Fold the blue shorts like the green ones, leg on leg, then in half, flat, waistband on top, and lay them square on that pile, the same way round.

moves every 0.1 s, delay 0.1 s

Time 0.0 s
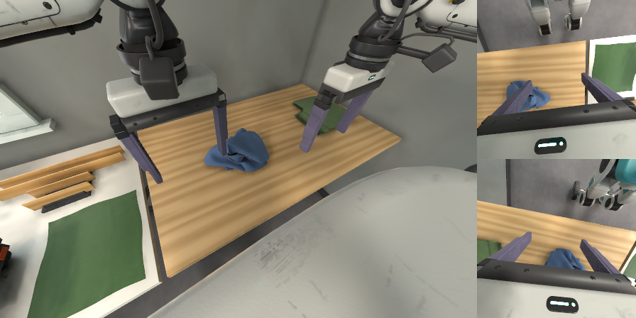C549 R556571324500600500415500448128e622516290 L477567299500600500415500448128e417510256 E469549

hold
B500500498
B500500493
B500500486
B500500478
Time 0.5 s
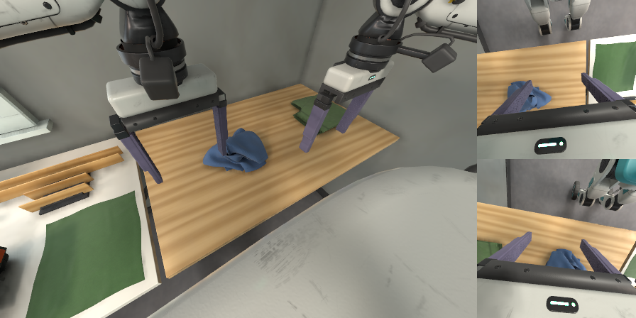C549 R556571324500600500415500448128e621516290 L477567299500600500415500448128e417510255 E469549

R501500500 B500500471
L501500500 B500500465
B500500459
B500500452
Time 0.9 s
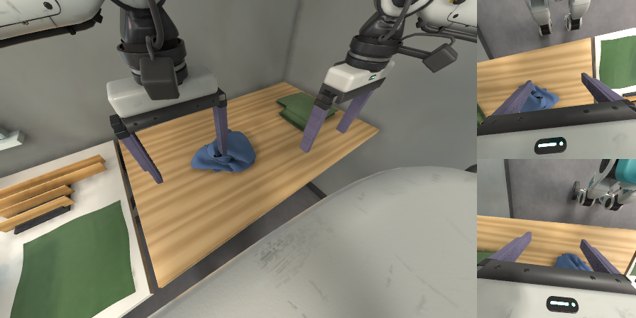C549 R556571324500600500415500448128e620516291 L477567299500600500415500448128e417510254 E469549

B500500447
B500500442
R501500499 B500500437
B500500432
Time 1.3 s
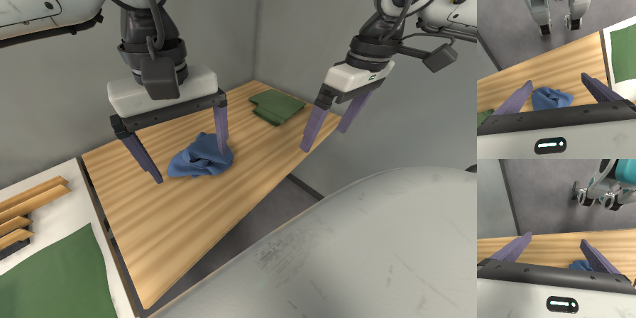C549 R556571324500600500415500448128e620516292 L477567299500600500415500448128e416510253 E469549

B500500428
L501500500 B500500425
B500500422
B500500420
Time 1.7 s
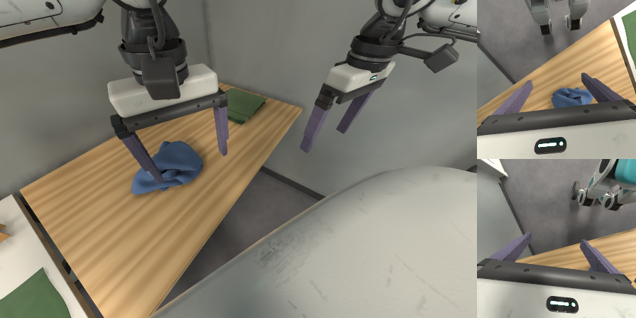C549 R556571324500600500415500448128e620516293 L478567299500600500415500448128e416510253 E469549

B500500419
B500500418
B500500418
B500500418
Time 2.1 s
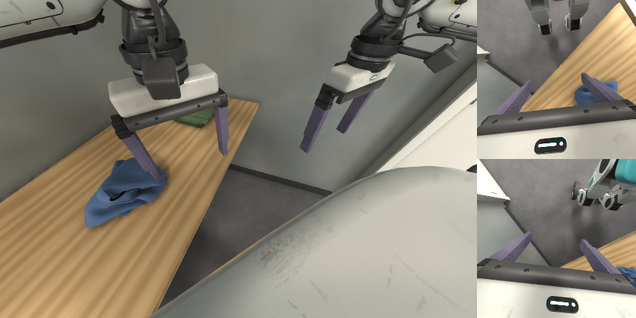C549 R556571324500600500415500448128e619516293 L478567299500600500415500448128e416510253 E469549

B500500419
B500500420
B500500423
B500500426
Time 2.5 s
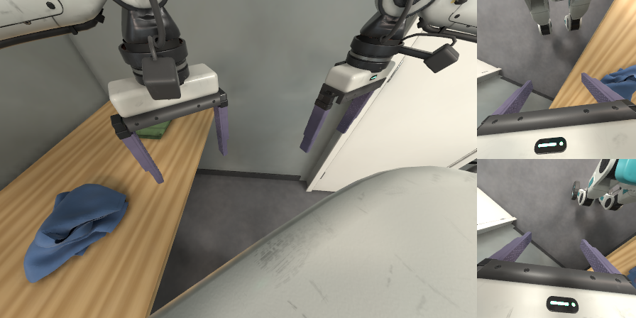C549 R556571324500600500415500448128e619516293 L478567299500600500415500448128e416510253 E469549

B500500429
B500500433
B500500437
R500500500 B500500442
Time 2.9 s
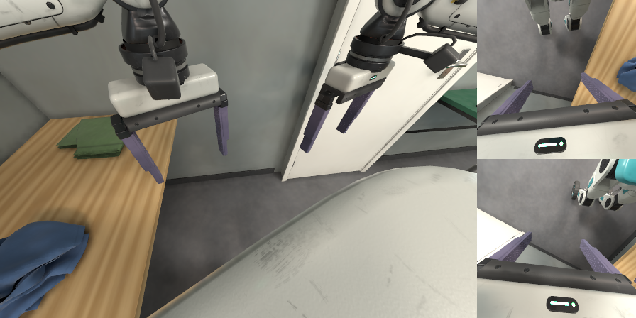C549 R556571324500600500415500448128e620516292 L478567299500600500415500448128e416510253 E469549

L499500500 B500500448
B500500454
B500500459
B500500465
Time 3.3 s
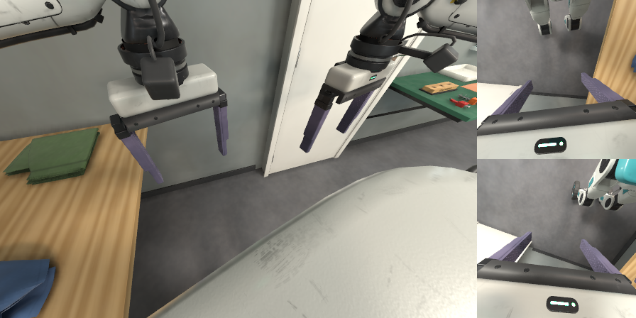C549 R556571324500600500415500448128e621516291 L477567299500600500415500448128e417510254 E469549

R500500500 B500500473
R499500500 B500500480
L499500500 B500500486
hold
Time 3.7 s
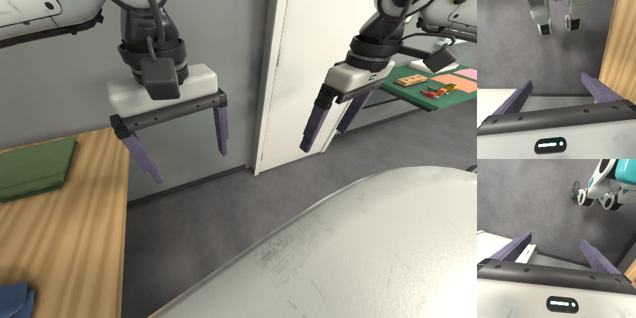C549 R556571324500600500415500448128e621516290 L477567299500600500415500448128e417510255 E469549

B503500499
B512500500
B523500499
B533500499
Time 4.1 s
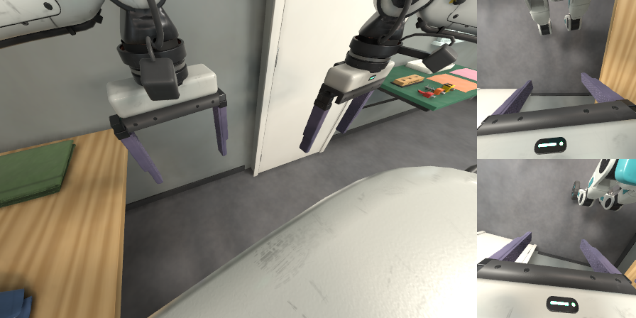C549 R556571324500600500415500448128e622516289 L477567300500600500415500448128e418510255 E469549

R499501502 B542500499
B550500499
B556500499
B560500499
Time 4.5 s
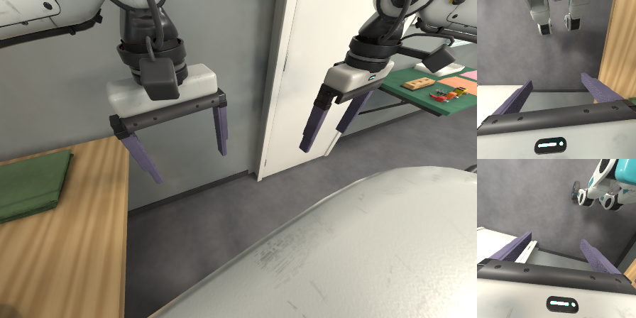C549 R556571324500600500415500448128e623516287 L477567300500600500415500448128e419510253 E469549

B564500499
B566500499
B565500499
B563500499
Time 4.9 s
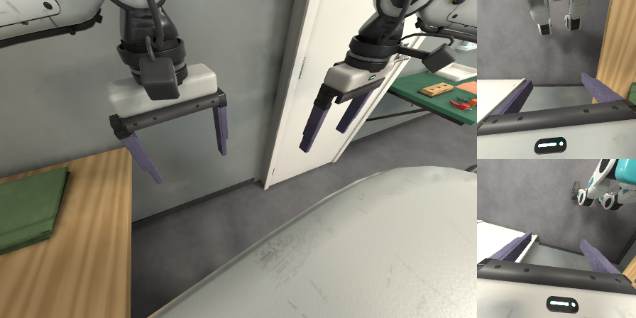C549 R556571324500600500415500448128e624516287 L477567299500600500415500448128e419510252 E469549

B559500499
B554500499
B547500499
B539500499
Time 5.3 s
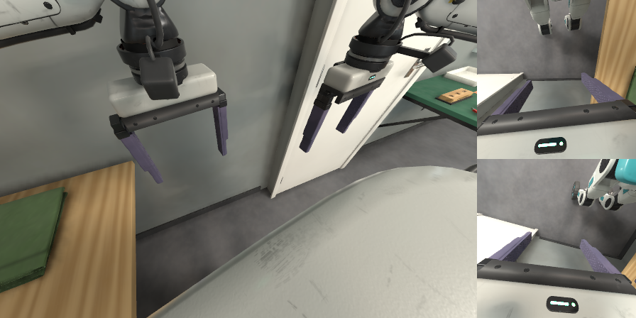C549 R556571324500600500415500448128e623516287 L477567299500600500415500448128e419510253 E469549

B529500500
B519500500
B509500500
B502500502
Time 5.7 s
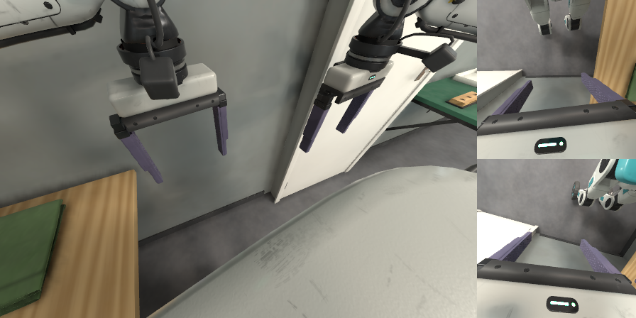C549 R556571324500600500415500448128e622516289 L477567299500600500415500448128e418510255 E469549

B500500508
B500500515
B500500522
R499500501 L499500500 B500500529
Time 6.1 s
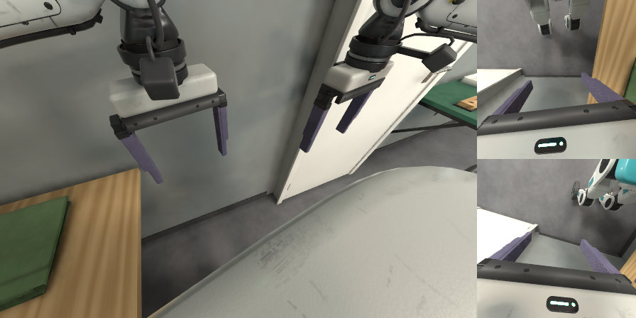C549 R556571324500600500415500448128e622516289 L477567299500600500415500448128e418510256 E469549

B501500536
R499500500 B501500542
B500500548
B500500553
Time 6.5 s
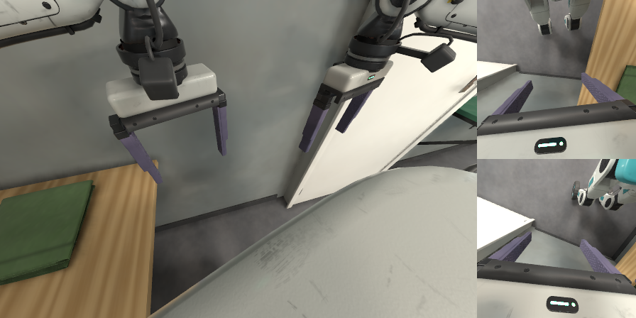C549 R556571324500600500415500448128e623516288 L477567299500600500415500448128e418510257 E469549

L499500499 B500500559
B500500564
B500500568
R499500500 B500500571
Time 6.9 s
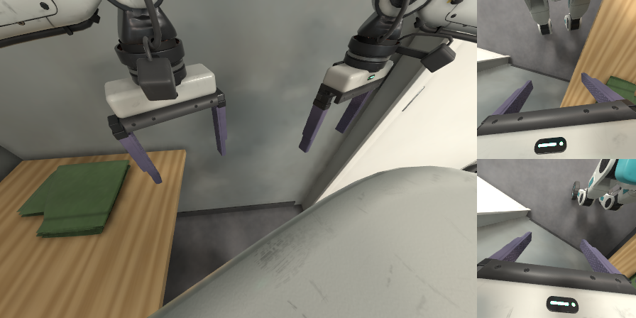C549 R556571324500600500415500448128e623516287 L477567299500600500415500448128e418510258 E469549

B500500575
B500500578
B500500580
B500500581
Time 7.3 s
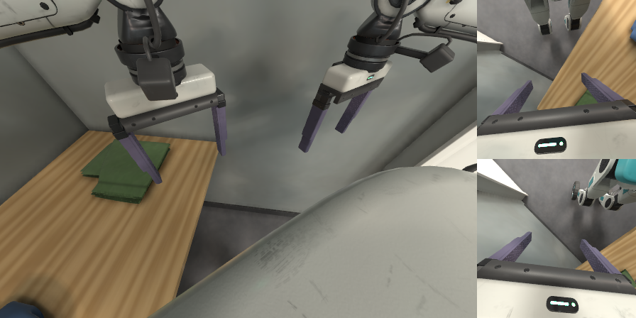C549 R555571324500600500415500448128e624516287 L477567299500600500415500448128e418510258 E469549

B500500582
B500500582
B500500582
B500500581
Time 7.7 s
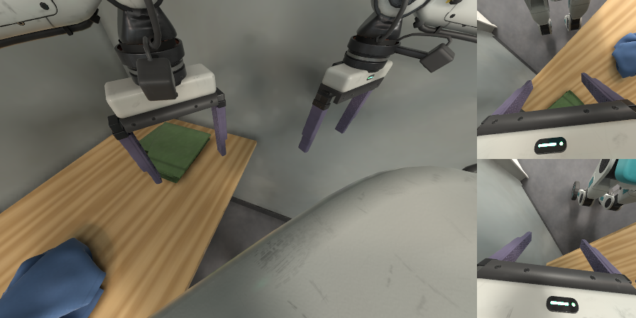C549 R556571324500600500415500448128e624516287 L477567299500600500415500448128e418510258 E469549

B500500580
B500500578
B500500575
B500500571
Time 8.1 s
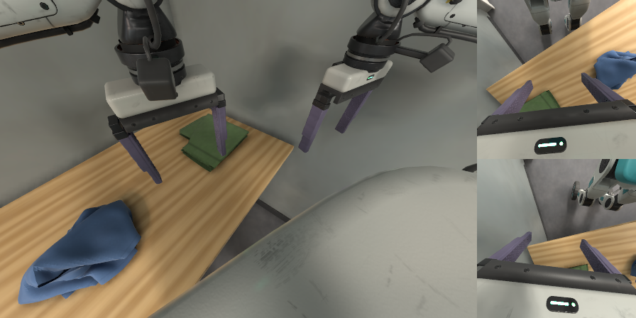C549 R556571324500600500415500448128e623516287 L477567299500600500415500448128e418510258 E469549

B500500567
B500500563
B500500558
B500500552
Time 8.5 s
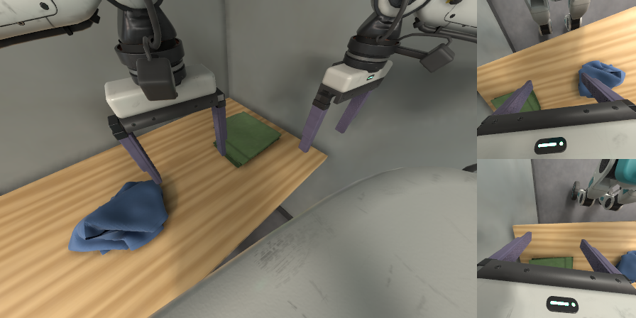C549 R556571324500600500415500448128e623516288 L477567299500600500415500448128e418510257 E469549

B500500547
L501500500 B500500541
R501500500 B500500535
B500500528
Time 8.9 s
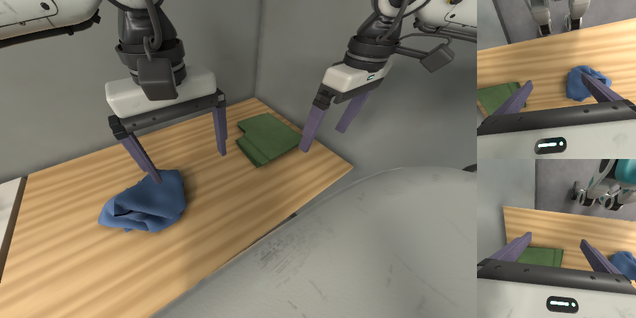C549 R556571324500600500415500448128e622516289 L477567299500600500415500448128e417510257 E469549

B500500521
B500500514
R501500500 L501500500 B500500507
hold
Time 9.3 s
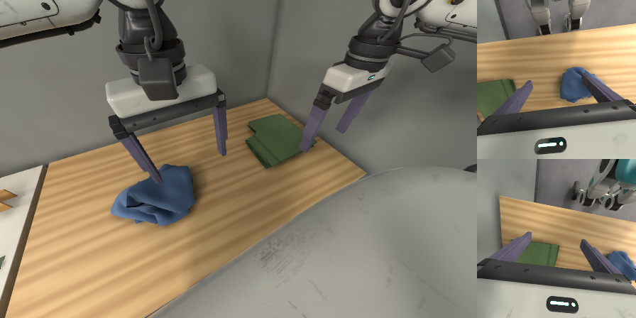C549 R556571324500600500415500448128e622516290 L477567299500600500415500448128e417510256 E469549

hold
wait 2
E503500
E521502
E551505
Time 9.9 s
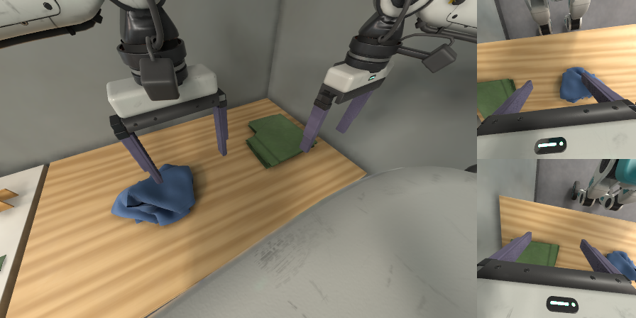C549 R556571324500600500414500448128e622516289 L477567299500600500414500448128e417510256 E469549

E582508
E599509
E596509
E571507
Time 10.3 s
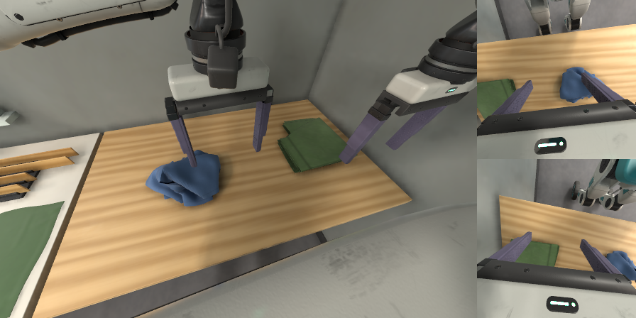C551 R582571305500600500403500475128e634516253 L499566304500600500403500475128e429510279 E486551

hold
hold
hold
hold
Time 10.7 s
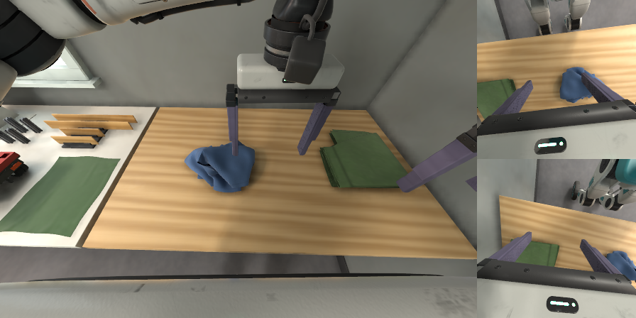C552 R598570284500600500400500499128e637515220 L517566302500600500400500499128e443509295 E500552

hold
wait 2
L497500503500497500500
L493500507500492500500
L490500511501488499500
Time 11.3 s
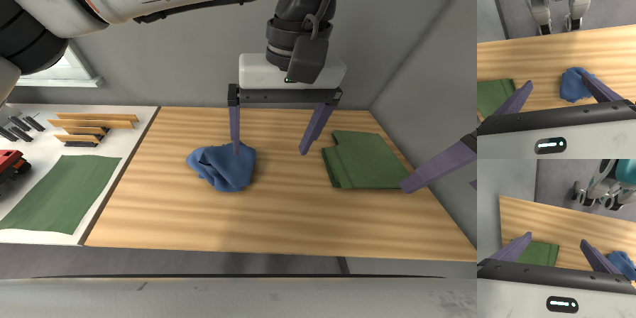C552 R598570283500600500400500499128e637515220 L517566303500600500400500498128e443509296 E500552

L488501514501486499496
L486501516501484500500
L485501517501482500494
L485501517501482499500
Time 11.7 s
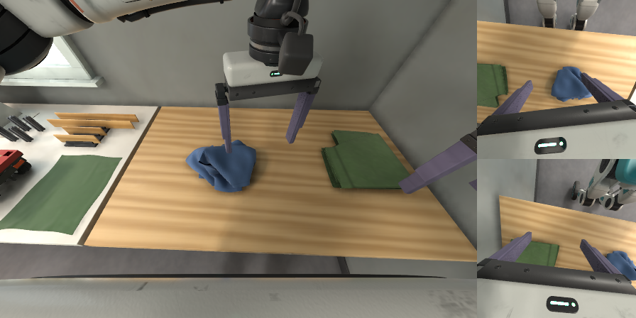C552 R598570283500600500400500499128e637515220 L512566308501600501403501476124e438509296 E500552

L485502517501482499500
L485503516501482500500
L485503516501482500496
L486502516501482499500
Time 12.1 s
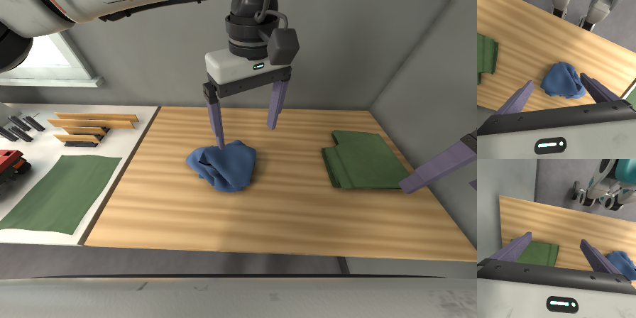C552 R598570283500600500400500499128e637515220 L505567316501600503413502450122e433509295 E500552

L486503515501482499500
L486504515501482500500
L486503515501482500496
L487503515501482499500
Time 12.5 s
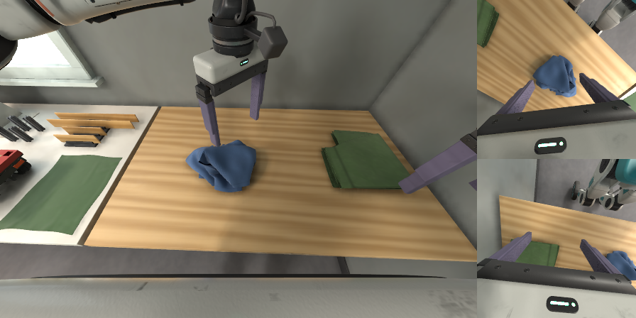C552 R598570283500600500400500499128e637515220 L499568323501600505431504428118e428510295 E500552

L487504515501482499500
L487504514501483499500
L487504514501482500496
L488504513501482500500e496498498
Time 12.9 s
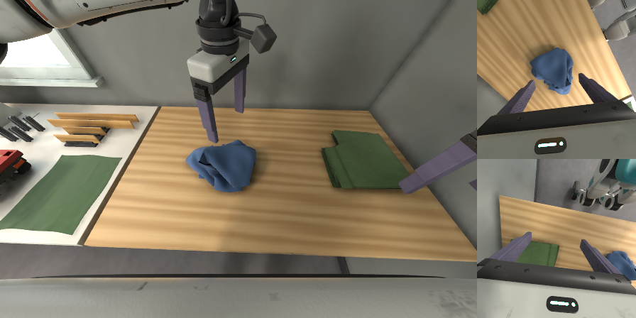C552 R598570283500600500400500499128e637515220 L493570329501600506453506412114e424511294 E500552

L489504513501482499500e495498498
L489504513501482499500e494499498
L488505513501482498496
L488506513501482498500
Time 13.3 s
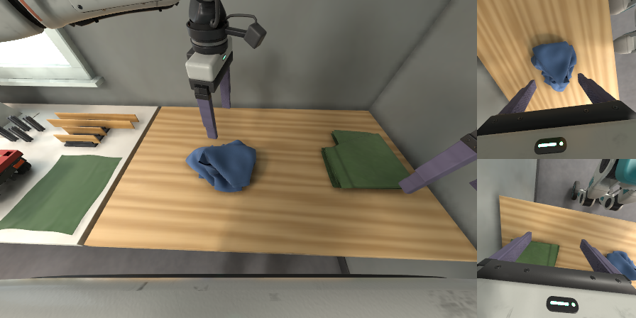C552 R598570283500600500400500499128e637515220 L488572335500600507479507402110e422510294 E500552

L489507513501483498500
L490507512501483498500
L490507512501482498495
L490508512501482498500
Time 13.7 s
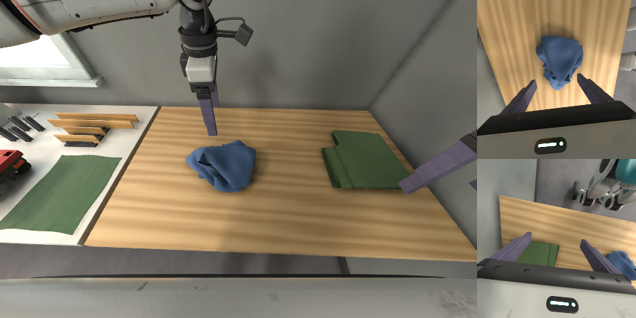C552 R598570283500600500400500499128e637515220 L483575341501600509507508401106e420512293 E500552

L490509512501482498500
L490509511501482499500
L490510511501482498496
L491510511501482498500
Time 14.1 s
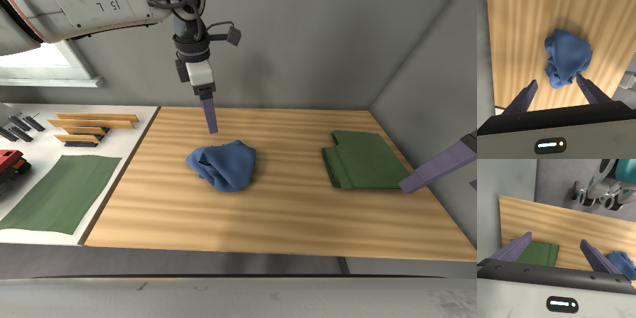C552 R598570283500600500400500499128e637515220 L478578346501599510535509407101e418514293 E500552

L490510511501483498500
L491511511501483498500
L491512511501482498496
L492512510501482499500
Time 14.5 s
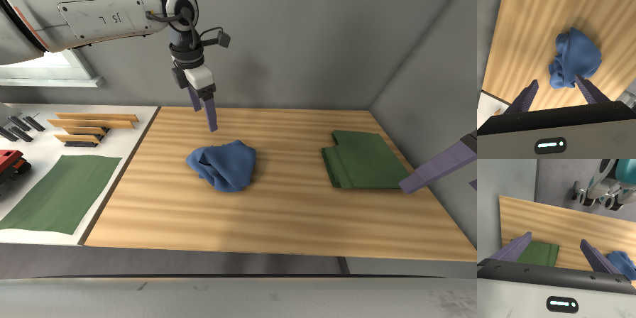C552 R598570283500600500400500499128e637515220 L474583351501599512559509420097e416516294 E500552

L492512510501482499500
L493511509501483498500
L493511508501485498497
L494509506501488499500
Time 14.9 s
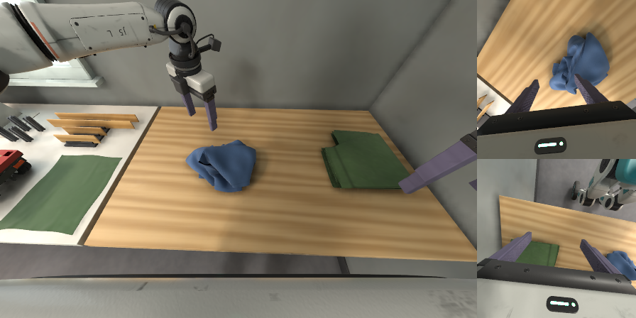C552 R598570283500600500400500499128e637515220 L470588355500599513579508439093e416519294 E500552

L496506505501492499500
L498503503501496499500
hold
hold
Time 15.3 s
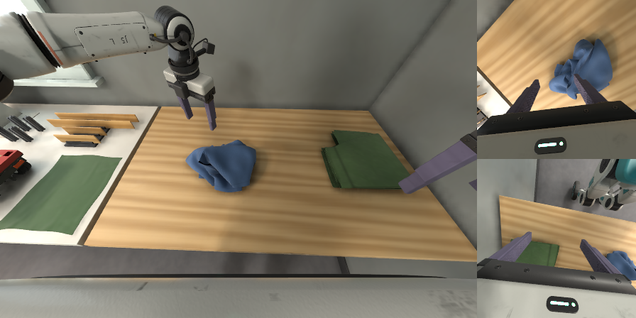C552 R598570283500600500400500499128e637515220 L469591357500599514587507450090e416520294 E500552

hold
L500504501499502501495
L500510503497505501485
L501516504496507501500
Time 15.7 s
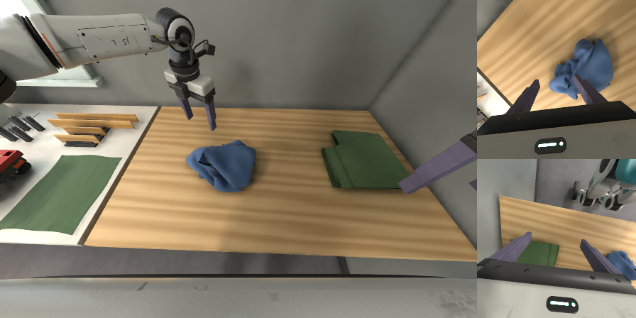C552 R598570283500600500400500499128e637515220 L468593358500599513585507448090e416520295 E500552

L500520505496509501475
L500523505496511501500
L500524505496511500489
L500525504495511501500
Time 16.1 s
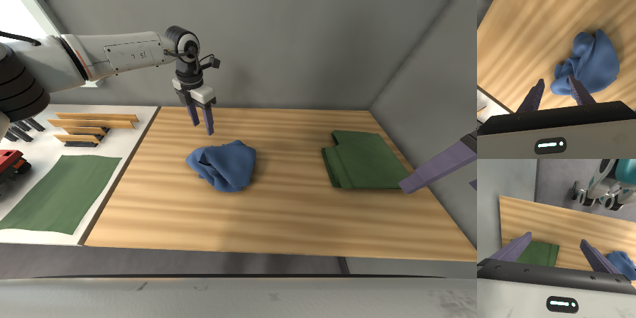C552 R598570283500600500400500499128e637515220 L469602360500600506577504436055e421526297 E500552

L500526502495511501496
L500526501497508501500
L499526500499504501500
L499525500
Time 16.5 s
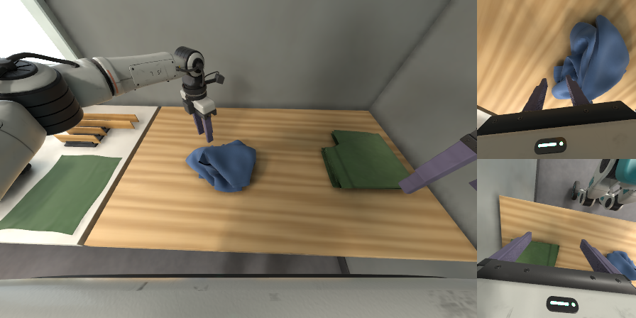C552 R598570283500600500400500499128e637515220 L469613361499600500567500426049e427534299 E500552

L500523500500501500497
L500518500
L500513500
L500507500
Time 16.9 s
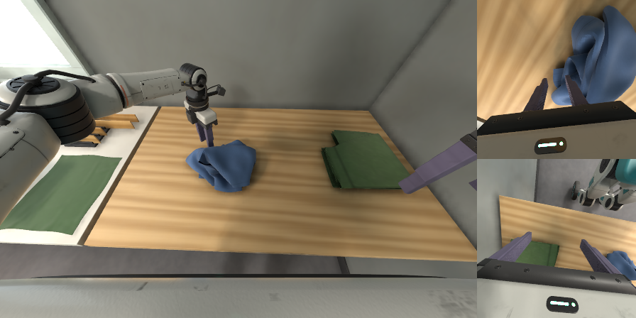C552 R598570283500600500400500499128e637515220 L468622360499600499566500425046e429539299 E500552

L500503500
hold
hold
L498501506501499499500
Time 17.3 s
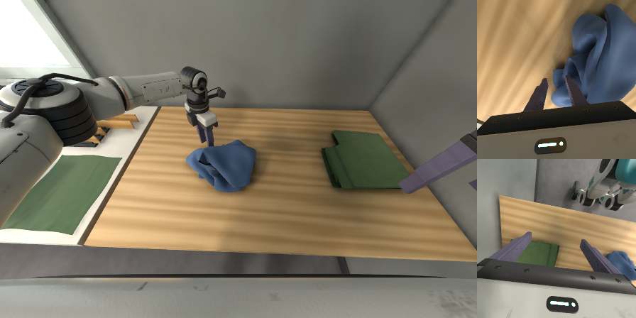C552 R598570283500600500400500499128e637515220 L468624360499600500566500425046e429540299 E500552

L496503511
L496506510
L497508506
L499510502
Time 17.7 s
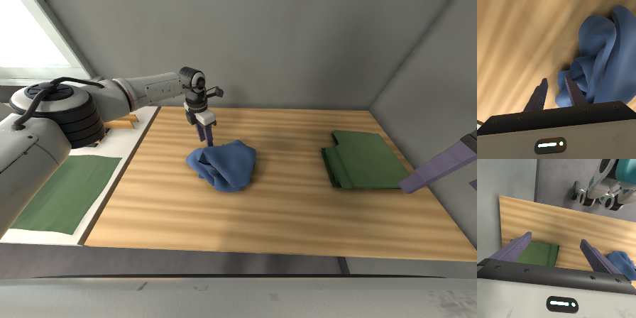C552 R598570283500600500400500499128e637515220 L467626364500600500567500426046e431542299 E500552

L500511501
L500508501
L500503500
hold
